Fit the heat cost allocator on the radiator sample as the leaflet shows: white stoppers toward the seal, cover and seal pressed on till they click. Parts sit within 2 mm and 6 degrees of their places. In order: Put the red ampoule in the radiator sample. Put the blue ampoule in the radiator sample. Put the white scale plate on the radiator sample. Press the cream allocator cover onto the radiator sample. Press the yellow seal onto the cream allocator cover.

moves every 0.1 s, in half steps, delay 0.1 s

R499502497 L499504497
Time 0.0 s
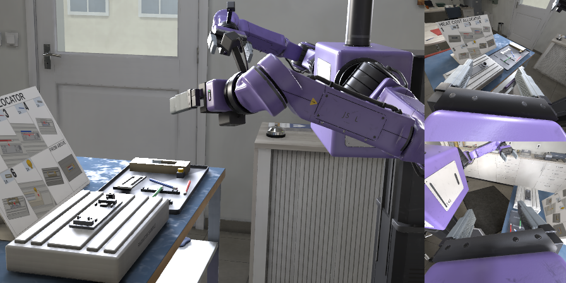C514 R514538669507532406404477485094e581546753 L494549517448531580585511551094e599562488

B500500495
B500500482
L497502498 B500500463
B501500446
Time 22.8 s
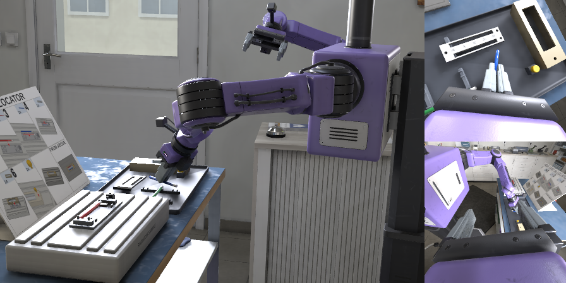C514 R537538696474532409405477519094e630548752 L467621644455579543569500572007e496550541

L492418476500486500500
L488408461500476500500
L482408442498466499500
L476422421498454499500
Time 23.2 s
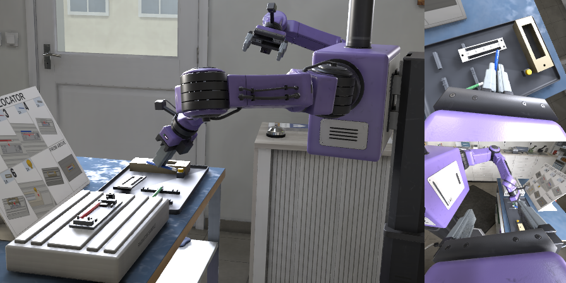C514 R537538696474532409405477519094e630548752 L465606638451578538561500580007e498544536

L472440402498444499500
L468462384500432500500
L465480370500424500500
L463492362500418500500
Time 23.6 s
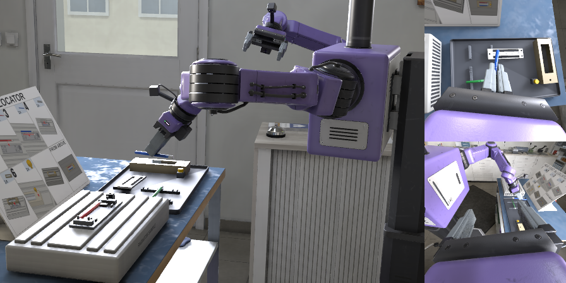C514 R537538696474532409405477519094e630548752 L460598621441579519529499596007e503540528

L464498357498416499500
L467500357497416501500
L467502357497416501500
L469502356497416501500
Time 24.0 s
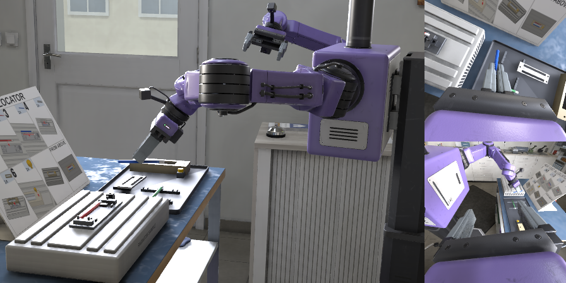C514 R537538696474532409405477519094e630548752 L455598600439579493489499599007e506539524

L469502356498416499500e517508478
L472500356498416499500
L474500357498416499500
L474500359497416501500
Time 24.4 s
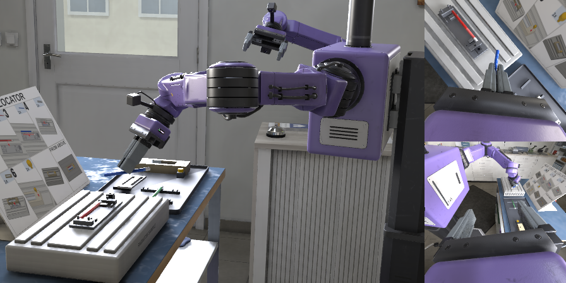C514 R537538696474532409405477519094e631548752 L450598574451579463439500580007e510540518

L475502362497418501500
L478508369497420501500
L481516378499426502500
L485522398499438502500
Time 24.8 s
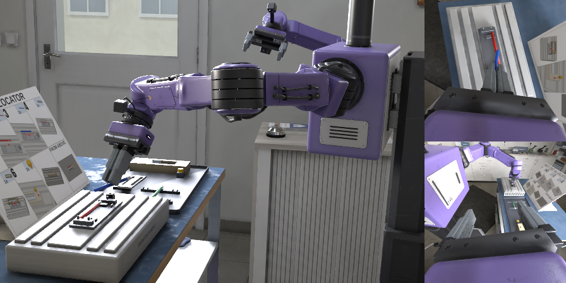C514 R537538696474532409405477519094e631548752 L446599554470579446413500549007e512541517

L488526417499450502500
L492526444498466499500
L495522465498478499500
L497516483
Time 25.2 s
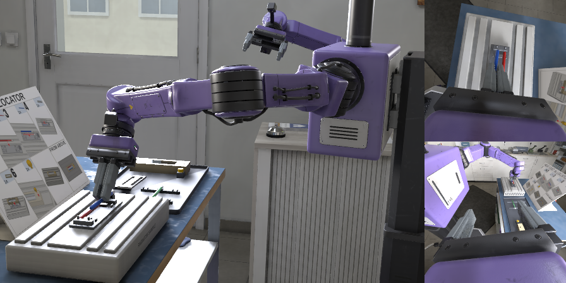C514 R537538696474532409405477519094e631548752 L444603540487579440402501522007e511542517

hold
hold
hold
L500502500
L500506500502500501500
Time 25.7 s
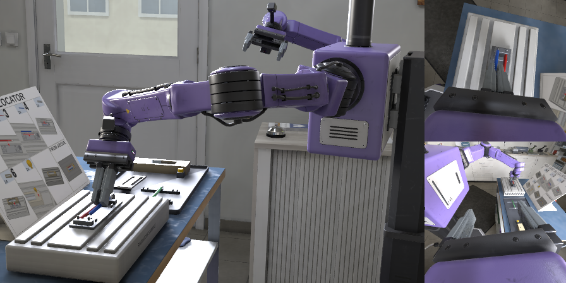C514 R537538696474532409405477519094e631548752 L444604540488578439402501520007e511542517

L502512501
L502514501
L502516501
L500516500
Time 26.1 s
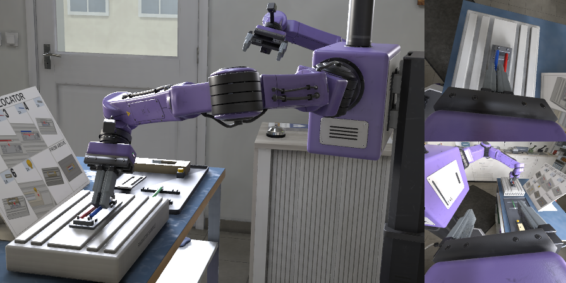C514 R537538696474532409405477519094e631548752 L444606540487579440402500520007e511543517

L500514500
hold
L500504500
hold
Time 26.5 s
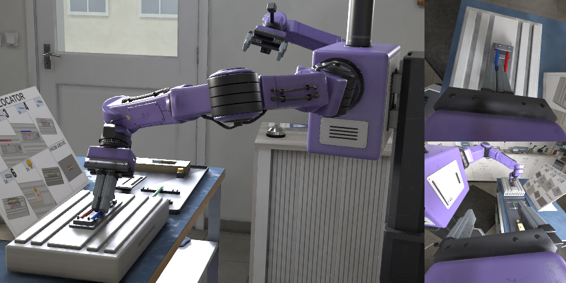C514 R537538696474532409405477519094e631548752 L444608540487579440402500520007e511543518

hold
L500500500500500500510
L500500500500500500508
hold
hold
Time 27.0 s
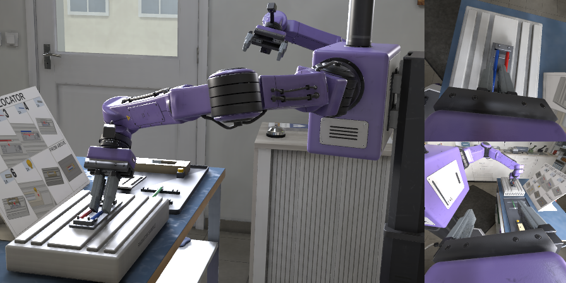C514 R537538696474532409405477519094e631548752 L444608540487579440402500520015e511543518

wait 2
L500494500
L500486500500502500500
L500472507500506500500
L500460514500514500500
L497450529500526500500
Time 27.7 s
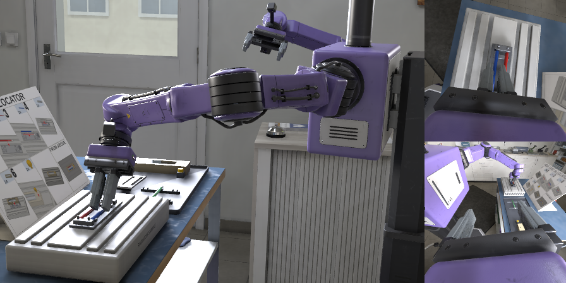C514 R537538696474532409405477519094e631548752 L444606540487579440402500521015e511543517

L494450544500540500500
L492458562500554500500
L492472576500566500504
L492484586500576500500
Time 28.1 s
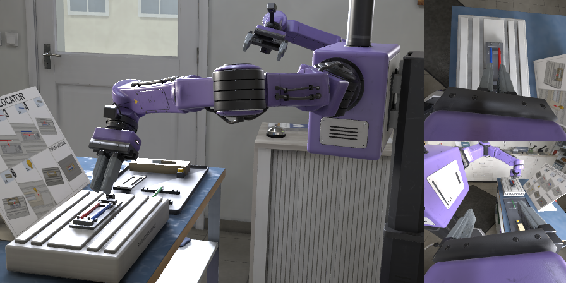C514 R537538696474532409405477519094e631548752 L443599546475579444408500540015e513541516

L493494592501580498503
L494498595501582498500
L495500596501582498504
L496502599503582499500
